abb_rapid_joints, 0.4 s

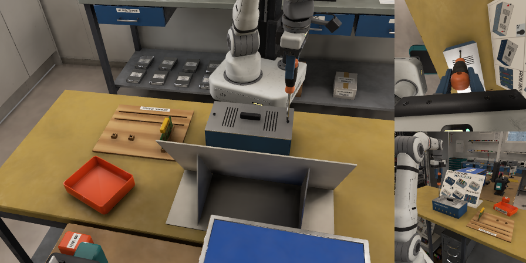R joints -38 15 76 0 88 -57, 463 315 1151, 0 0 -100, 100 8 0, 31. Torso joints 399. Camera 1295 542 1712, -62 -40 -67, -49 87 -7
MoveAbsJ [-38.0,14.9,76.4,0.0,88.4,-56.8], vmax, fine, tool0;
g_MoveTo 30.9;
Set_torso [398.7];

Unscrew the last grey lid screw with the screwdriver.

MoveAbsJ [-38.5,14.5,77.3,0.0,87.8,0.1], vmax, fine, tool0;
g_MoveTo 0.4;
